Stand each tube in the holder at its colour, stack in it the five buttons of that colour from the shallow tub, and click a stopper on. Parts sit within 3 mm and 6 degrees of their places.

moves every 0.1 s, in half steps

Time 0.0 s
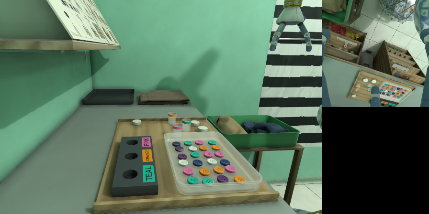C517 R625498462500600500500500400142t500418647i571541647m429541647e695419424

hold
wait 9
B502501500
B508503500
B517505500
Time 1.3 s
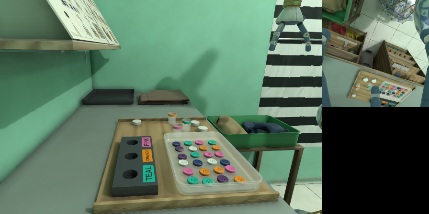C517 R624497462500600500500500400142t500418647i571541647m429541647e694419424

B526508500
B533510500
B539512500
B544513500
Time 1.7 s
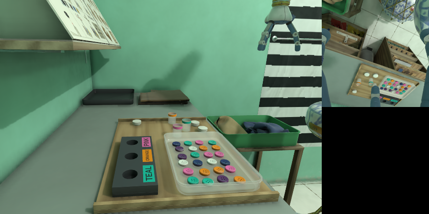C517 R608498457500600500500500400142t500418647i571541647m429541647e681419420

B547514500
B549515500
B549515501
B548515501
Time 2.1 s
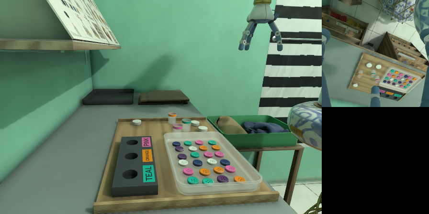C517 R588498451500600500500500400142t500418647i571541647m429541647e661419414

B545514500
B540512500
B533510500
B526508500
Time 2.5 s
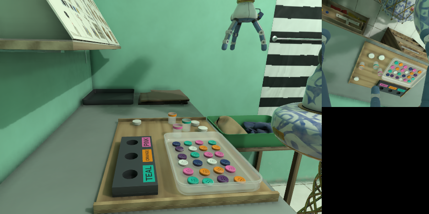C517 R572498446500600500500500400142t500418647i571541647m429541647e644419409

B518506500
B510503500
hold
hold
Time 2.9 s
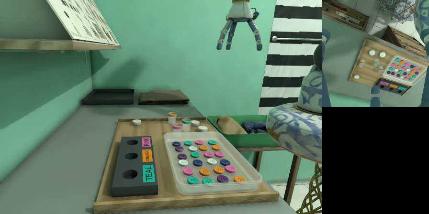C517 R569498445500600500500500400142t500418647i571541647m429541647e639419407

hold
hold
R490504492t500503500i497499500m503498500
R479510488500502500500t500509500i493496500m507496500
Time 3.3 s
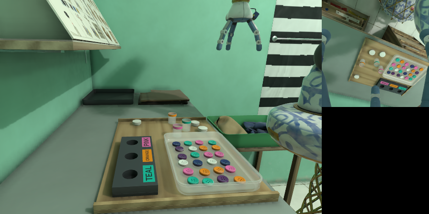C517 R567498444500600500500500400142t500420647i569540647m431540647e638419407

R471518484t500512500i490494500m510494500
R470526482500502500500t500511500i491494500m509495500
R470530482500504500500t500508500i491495500m509495500
R471530479t500506500i491495500m509495500
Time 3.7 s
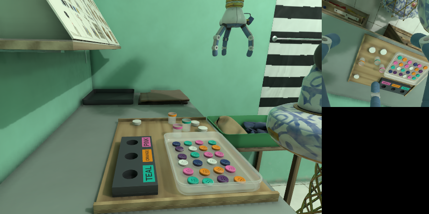C517 R562503441500600500498500400120t500432647i559534647m441534647e632418406

R469530480500502500500t500505500i491495500m509495500
R469530480501502502500t500505500i491495500m509495500
R469530480501504502500t500506500i491495500m509495500
R470528482t500507500i491494500m509494500
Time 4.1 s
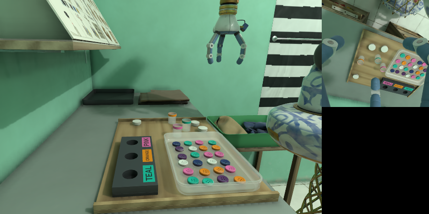C517 R556509437500600500496500400099t500439647i548528647m452528647e624418404

R470528482498502501500t500508500i490494500m510494500
R470530482498502501500t500508500i490494497m510494497
R469530480t500508499i490494492m510494492
R469530480500504500500t500508499i490494488m510494488
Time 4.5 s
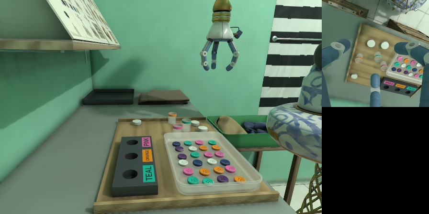C517 R549516432500600500494500400070t500450647i534520642m466520642e616418402

R470530482t500509498i490494488m510494488
R469530480t500511493i496498494m504498494
R471528479501502502500t500512490i496498496m504498496
R471528479501504502500t500513488i498499499m502499499
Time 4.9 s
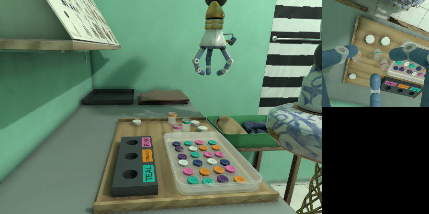C517 R542523428500600500492500400050t500463639i527516633m473516633e608420400

R470530482t500508496i497499498m503499498
R470530482498502501500t500501502i494497497m506497497
R470530482498502501500t500497502i499500500m501500500
R470530482500502500500t500501497i501500501
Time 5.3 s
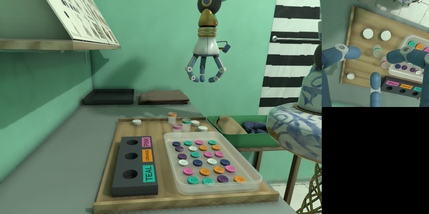C517 R537528425500600500490500400042t500467638i523514631m477514631e600422397

R470530482500504500500t500502497i500499500m501500500
R469530480t500501497i502501501m498501501
R470530482t500502498
R473532482501502502500
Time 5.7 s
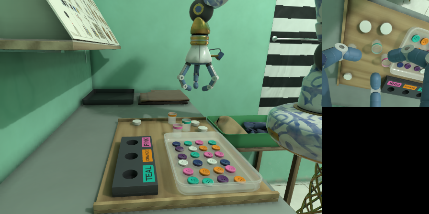C517 R530536420501600500488500401044t500469633i526515633m475515633e591425395

R473534482501504502500
R476536483498504501500
R478540486
R482544488500502500500
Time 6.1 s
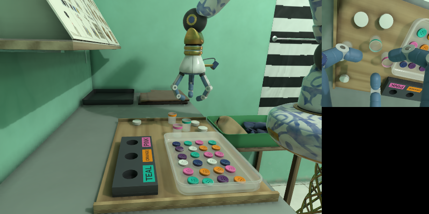C517 R525542418500600500486500401044t500470633i526515633m474515633e584429393

R486546490500502500500e466522487
R488546494501504502500
R493544497
R499538498
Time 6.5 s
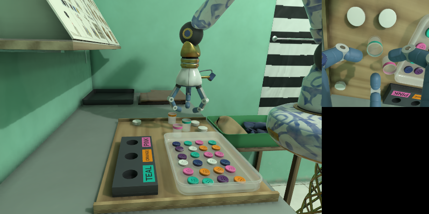C517 R523552416500600500484500401044t500470633i526515633m474515633e577434391

R500522500
R500508500
hold
R500500500
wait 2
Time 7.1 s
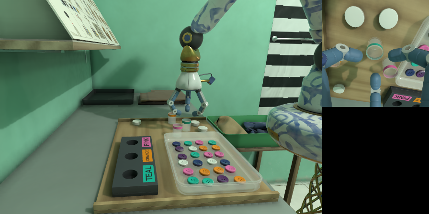C517 R523555416500600500484500401044t500470633i526515633m474515633e575435391

R501512502
R502524503
R502532503
R500534500
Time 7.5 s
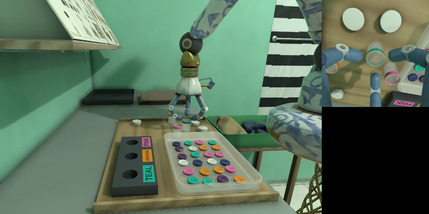C517 R523560416500600500484500401044t500470633i526515633m474515633e573437392

R502532499
R500528500
R500516500
R500506500
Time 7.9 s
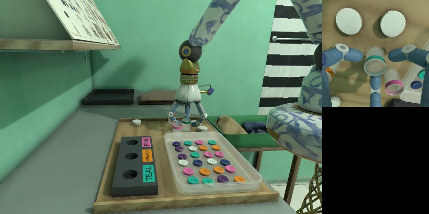C517 R523565416500600500484500401044t500470633i526515633m474515633e570440393

hold
hold
Rt500504500i497498500m503498500
Rt500506500i495497500m504497500
Rm505497500
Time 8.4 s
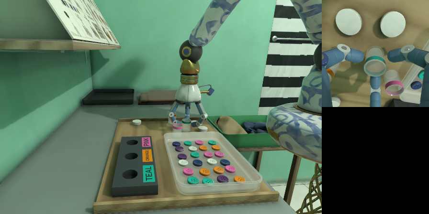C517 R523565416500600500484500401039t500473633i524514633m476514633e570440393

Rt500504500i495497500m505497500
Rt500503500i495497500m505497500
Ri495497500m505497500
Rt500499500i498499500m501500500
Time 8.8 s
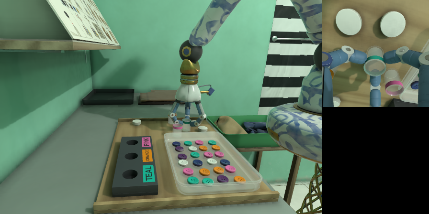C517 R523565416500600500484500401029t500476633i519511634m481511634e570440393

Rt500500499i497499498m503499498
Rt500502498i495497496m506497496
Rt500505497i493496495m508496495
R500496500
R499476498t500504498m506496496
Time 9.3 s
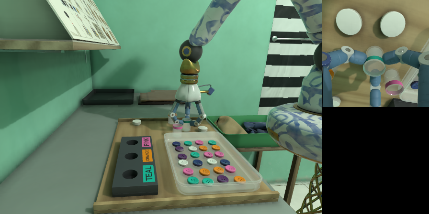C517 R523564416500600500484500401027t500477632i518510632m482510632e570440393

R495452493
R486438473
R475440451e526484467
R461458427e509498457
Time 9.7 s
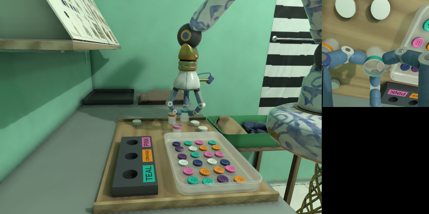C517 R519553409500600500484500401027t500477632i518510632m482510632e576435389

R450480408e494514453
R446496399e484524453
R445500394e481530452
R444500395e479532453
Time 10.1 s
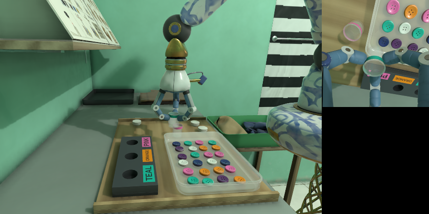C517 R508551388500600501484501401027t500477632i518510632m482510632e573440379

R445500397e478536454
R445500397e479540456
R445500397e477546457
R445500397
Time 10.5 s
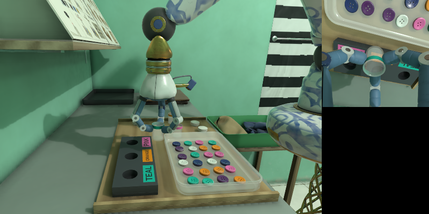C517 R497551366501600501484501401027t500477632i518510632m482510632e568448369

R445500397
R446500399
R449502404
R462512429
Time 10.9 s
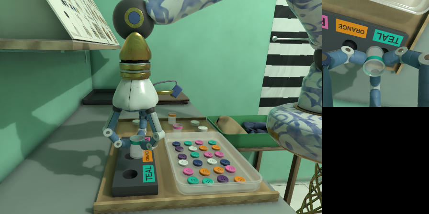C517 R486552346501600501484501401027t500477632i518510632m482510632e562462362

R477520457
R489516481
R495506493
hold
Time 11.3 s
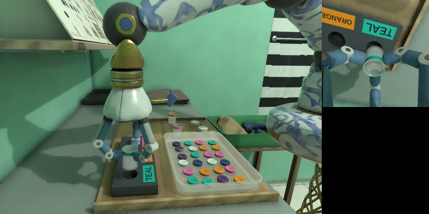C517 R484555342500600500484500401027t500477632i518510632m482510632e559468360

hold
hold
hold
R498514501
R498526501i494496497m505496497
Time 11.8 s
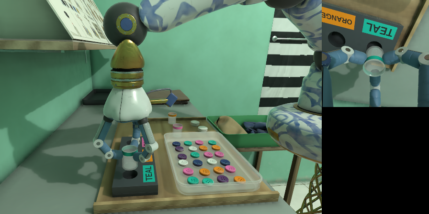C517 R484555342500600500484500401027t500477632i518510632m482510632e559468360

R498532501
R501528502
R501526502
R500524500
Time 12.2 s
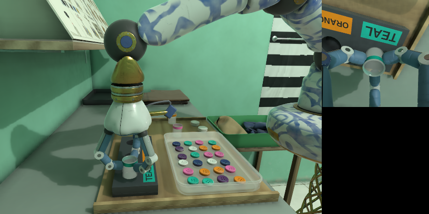C517 R484562342500600500484500401027t500477632i518509632m481509632e558471360

R500514500
hold
R500500500
hold
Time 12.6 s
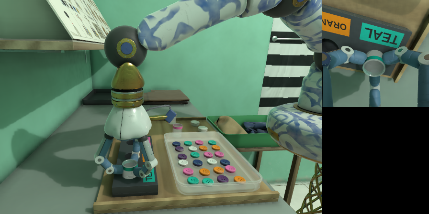C517 R484564342500600500484500401027t500477632i518509632m481509632e558472360

Rt500503498i496498498m504497498
Rt500501499i499499499m501499499
Rt500499500i501500500m499500500
Rt500499500i501501500m499501500
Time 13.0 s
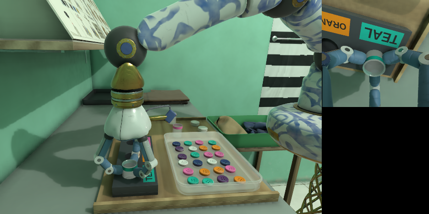C517 R484564342500600500484500401029t500476632i519510632m480510632e558472360

Rt500498500i502501500m499501500
Rt500497500i502501500m498501500
Rt500494501i506504500m494503500
Rm494504500
hold
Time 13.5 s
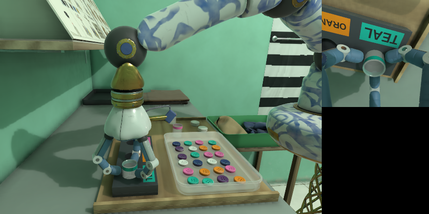C517 R484564342500600500484500401040t500471632i524513632m476513632e558472360

Rt500499500i502502500
R500496500
R500478500
R503460505e510478498
